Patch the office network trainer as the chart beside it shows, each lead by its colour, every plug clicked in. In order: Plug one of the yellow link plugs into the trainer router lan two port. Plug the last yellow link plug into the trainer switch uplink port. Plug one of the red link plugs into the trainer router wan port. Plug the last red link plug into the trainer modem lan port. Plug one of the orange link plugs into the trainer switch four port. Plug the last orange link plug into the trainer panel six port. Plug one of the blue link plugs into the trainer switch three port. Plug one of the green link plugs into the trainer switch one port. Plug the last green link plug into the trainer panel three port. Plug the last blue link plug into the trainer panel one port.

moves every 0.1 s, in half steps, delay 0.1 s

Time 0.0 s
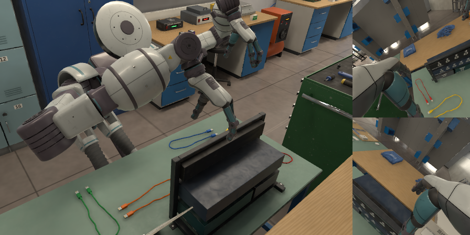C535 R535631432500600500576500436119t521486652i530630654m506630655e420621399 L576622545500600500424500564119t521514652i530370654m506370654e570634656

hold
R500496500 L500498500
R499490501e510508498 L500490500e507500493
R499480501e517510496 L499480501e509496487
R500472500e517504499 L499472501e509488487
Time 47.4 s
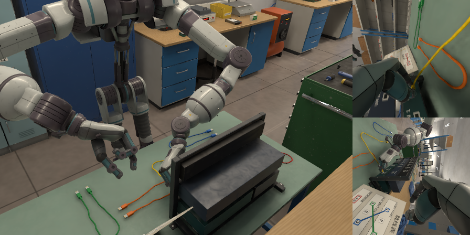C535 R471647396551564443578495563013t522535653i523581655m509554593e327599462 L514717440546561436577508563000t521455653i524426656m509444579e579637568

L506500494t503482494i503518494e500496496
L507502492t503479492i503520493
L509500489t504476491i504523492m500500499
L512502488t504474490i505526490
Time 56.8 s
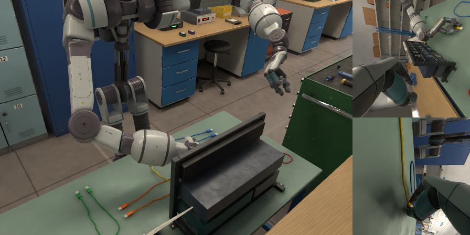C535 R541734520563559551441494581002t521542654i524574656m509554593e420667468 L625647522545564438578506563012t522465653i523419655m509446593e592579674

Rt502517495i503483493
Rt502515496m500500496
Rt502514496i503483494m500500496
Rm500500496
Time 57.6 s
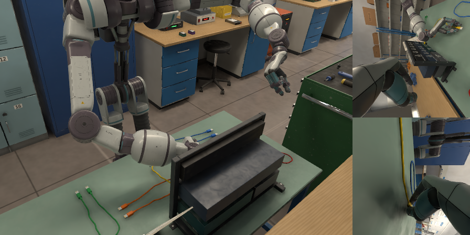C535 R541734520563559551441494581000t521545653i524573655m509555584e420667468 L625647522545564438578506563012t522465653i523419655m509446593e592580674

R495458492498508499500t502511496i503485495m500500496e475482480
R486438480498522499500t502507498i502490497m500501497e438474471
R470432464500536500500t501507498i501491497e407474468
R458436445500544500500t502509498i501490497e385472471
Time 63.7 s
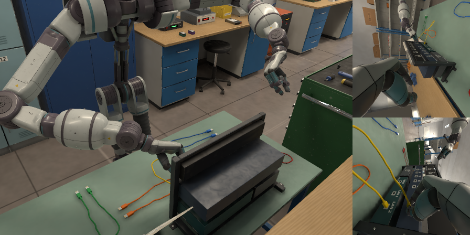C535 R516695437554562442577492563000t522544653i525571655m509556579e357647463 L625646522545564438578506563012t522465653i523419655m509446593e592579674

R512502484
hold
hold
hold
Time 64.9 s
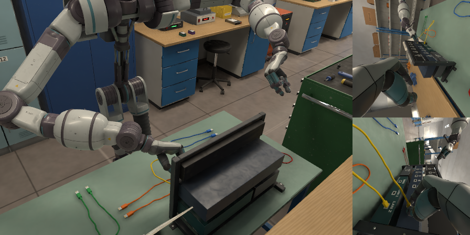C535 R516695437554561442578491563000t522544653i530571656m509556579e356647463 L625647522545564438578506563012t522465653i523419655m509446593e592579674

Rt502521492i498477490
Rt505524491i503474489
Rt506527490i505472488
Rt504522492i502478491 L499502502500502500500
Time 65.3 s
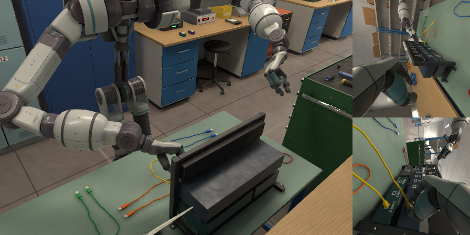C535 R516695437554561442577491563000t523544653i533570656m509556578e356647463 L625647522545564438578506563012t522465653i523419655m509446593e592579674

R499502502t499507498i494491497 L498518508500518500500
R501498498t499499500i497500500 L495534516500536500500
Ri499501500 L493546519500550500500
R501494498t500499500 L494550518498554499500
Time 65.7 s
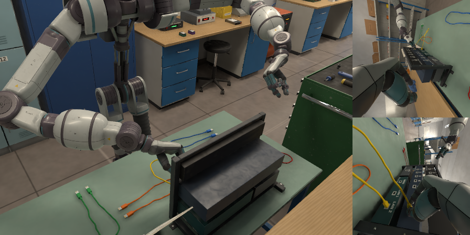C535 R516696438554562442577492563003t520542653i525573656m509556578e356647463 L624653525531564430590505544012t522465653i523419655m509446593e594582671

R491488511i499501499 L494552515497556501500
R476480525t500498499i499503499 L493552517499558502500
R453464533t500493499i498507499m500498503 L492552518500558500500
R440446527t501493500i499508500m500499509 L493550517500556500500
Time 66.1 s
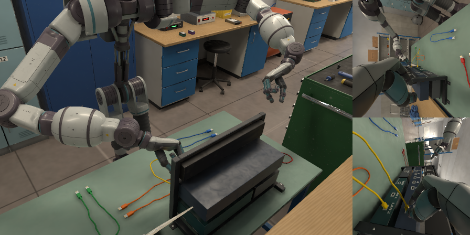C535 R511691442553562442578492563006t520540652i524576655m509555578e351645465 L621663528501562422600505505012t522465653i523419655m509446593e599585659

R432434497m500499507 L491552515500556500500e528514405
R433432467501498503500 L492554514500558500500e525516399
R440434441m500500507 L493556512502558501500e521520394
R446436426501500503500 L493554508502558501500e513524392
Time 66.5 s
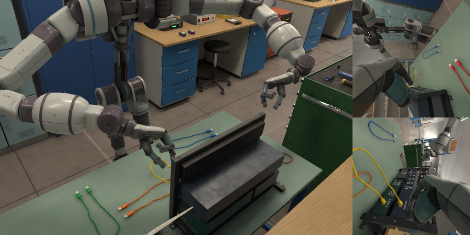C535 R497677438553562442577493563013t521534653i523582655m509554587e338627462 L618674532469561427594505465012t522465653i523419655m509446593e603588640

R447442420m500500506 L492554509502556501500e509528391
R448440418501500503500 L491552511500556500500
R450442419 L488554512501558498500
R452442420502500501500 L488552509503558499500
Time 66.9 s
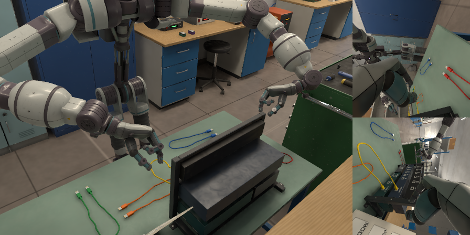C535 R486665421552563442577494563014t521534653i523582655m509554592e331611461 L615685535443560444572505431012t522465653i523419655m509446593e604595618

R453442419502500501500 L489552507503558499500
R453446419501498503500 L489554507502558501500
R455446422501500503500 L489554507500558500500e480530404
R457450431501500503500 L489552507501558498500
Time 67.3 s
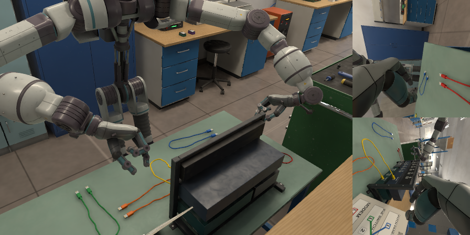C535 R476653404552564443577494563014t521534653i523582655m509554592e328605463 L612696538425559472539505408012t522465653i523419655m509446593e601603598

R465460445 L487550506501558498500
R475472460 L484554507503558499500
R487486478 L485556505503558499500e476522427
L489554503501558498500e476514435
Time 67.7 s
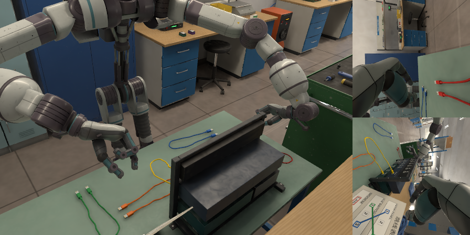C535 R471647396551564443577495564014t521534653i523582655m509554592e327603463 L609707541419559504499505400012t522465653i523419655m509446593e596609583

L489554503500558500500e476512442
L486552504500558500500e477512449
L487554502501558498500
L488554500501554498500
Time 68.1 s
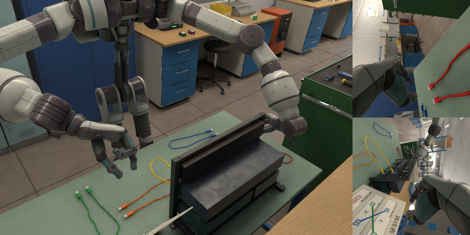C535 R471647396551564443577495564014t521534653i523582655m509554592e327603463 L607718543427558535459504409012t522465653i523419655m509446593e591612572

L493554500499536497500
L497548501
L503528499
hold
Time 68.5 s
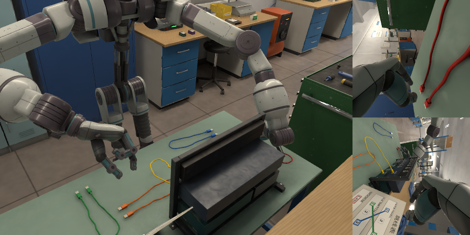C535 R471647396551564443577495563014t521534653i523582655m509554592e327603463 L606727543433558546446505416012t522465653i523419655m509446593e588617568

hold
hold
hold
hold
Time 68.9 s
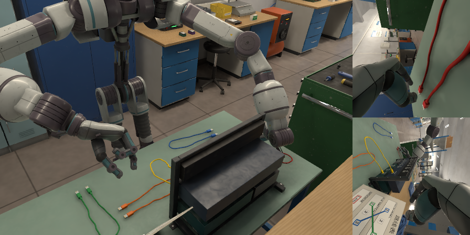C535 R471647396551564443577495563014t521534653i523582655m509554592e327603463 L606727543434559546446505416012t522465653i523419655m509446593e588617568

L500512500
L497524501502500501500
L496530502
L498526499
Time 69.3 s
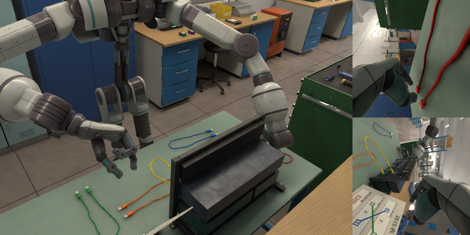C535 R471647396551565443577495563014t521534653i523582655m509554592e327603463 L606731543433558547446505416012t522465653i523419655m509446593e585621566

L501518498501502498500
L500514500
L499508502
hold
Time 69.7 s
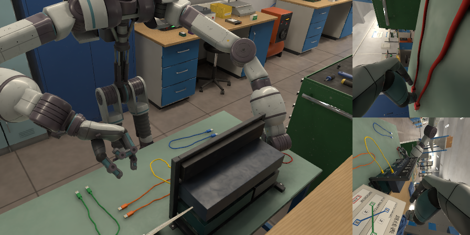C535 R471647396551564443577495563014t521534653i523582655m509554592e327603463 L606734543434558547445506417012t520465653i523419655m509446593e583624565

hold
Lt501498500i500503500
Lt501496500i500505500
hold
Lt502496500i501505500
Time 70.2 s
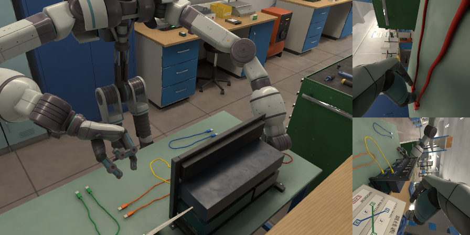C535 R471647396551564443577495564014t521534653i523582655m509554592e327603463 L606734543434558547445506417008t520463653i523422655m509446593e584624565

Lt502496500i501506500
L500502500i501506500
Lt501496501i501507500
Lt501496500i501508499
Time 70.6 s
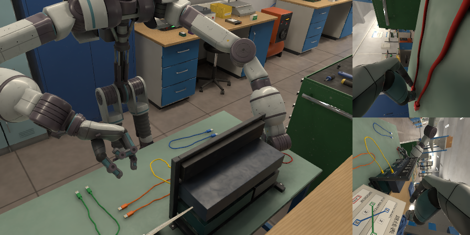C535 R471647396551564443577495564014t521534653i523582655m509554592e327603463 L606734543434558548445506417003t520460653i524426656m509446593e583624565

Lt501495500i501509499
Lt501496499i501507498
Lt502491497i502512496m500500497
Lt502485495i503518493m500501496
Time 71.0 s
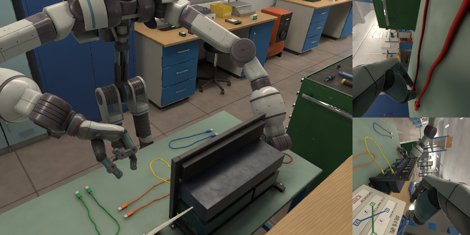C535 R471647396551564443577495564014t521534653i523582655m509554592e327603463 L606734544434558548445506417001t520458653i524428656m509446592e583624565

Lt502485495i503519493
Lt502485495i503519493m500500496
Lm500500496
Lm500500496
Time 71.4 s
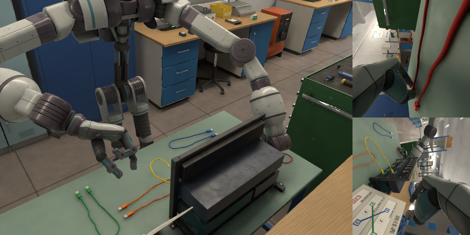C535 R471647396551564443577495564014t521534653i523582655m509554592e327603463 L606734544434558548445506417000t520457653i524428656m509446587e583624565

Lm500500496
L498494499
L498478496t503486496m500500496
L495460492498488499500t503487497i503516495m500500496
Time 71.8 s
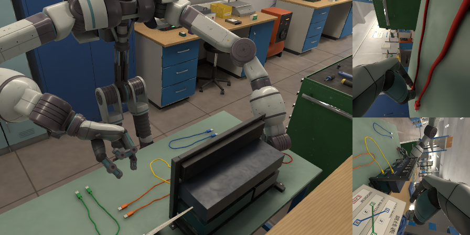C535 R471647396551564443577495563014t521534653i523582655m509554592e327603463 L606732543434558548445506417000t520457653i524429656m509446582e585622566

L490454489498466499500t502492498i502511497
L486456489500450500500t502489497i502512496m500499498
L480462486499442502500t503487496i502514495m500498499
L478464482499440502500t502486496i502515495e524486542
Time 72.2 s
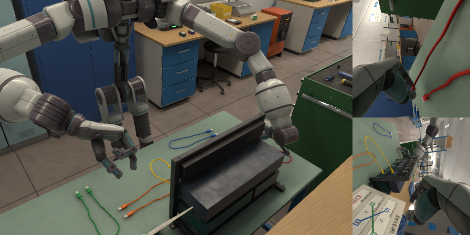C535 R471647396551564443577495564014t521534653i523582655m509554592e327603463 L602723539424560525472506404000t520458653i524430656m509445579e590618572

L476466481499440502500t503484495i503517494
L476468479500440500500
L473470479500440500500
L471470478499440502500t503484495
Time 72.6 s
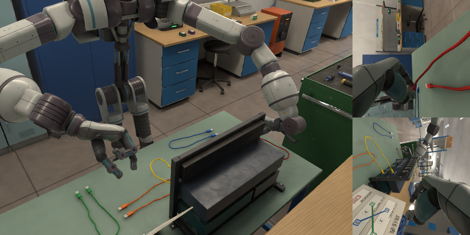C535 R471647396551564443577495564014t521534653i523582655m509554592e327603463 L597717534421561492514505401000t520458653i525430656m509444579e595614584

L468474476499440502500
L466478475499440502500
L463480476499440502500e521476589
L461482475500440500500
